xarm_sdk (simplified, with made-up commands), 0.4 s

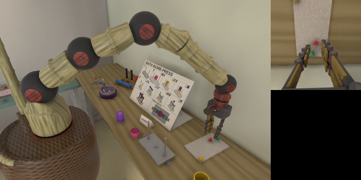R 615 -472 68, 1 0 -100, 21 98 0, 31. Base. Camera -83 -667 687, 59 64 -50, 72 -69 -3
arm.set_servo_cartesian([615.2, -472.2, 67.6, 179.8, 0.4, 168.0])
arm.set_gripper_position(200)
base.move(0.0, 0.0, 0.0)

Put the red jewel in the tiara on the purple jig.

arm.set_servo_cartesian([616.9, -471.1, 47.1, 179.7, 0.3, 168.0])
base.move(0.2, 0.1, 0.0)
